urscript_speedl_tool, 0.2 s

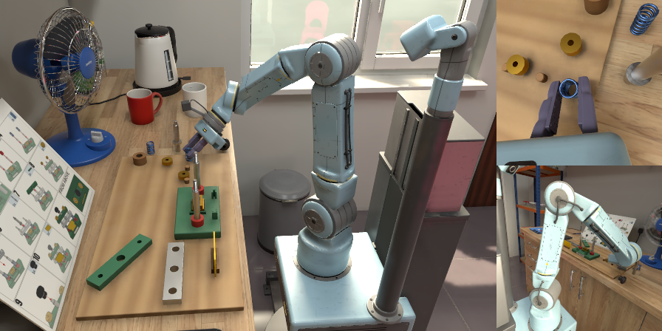R -156 624 1040, -68 63 -38, -49 0 87, 21. Base. Camera 664, 1 54 84, 100 -1 0

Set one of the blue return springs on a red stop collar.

speedl(in_tool([0.093, -0.060, -0.052, -0.03, 0.00, 0.03]), a=5)
rq_move(200)
set_base([0.000, 0.000, 0.00])
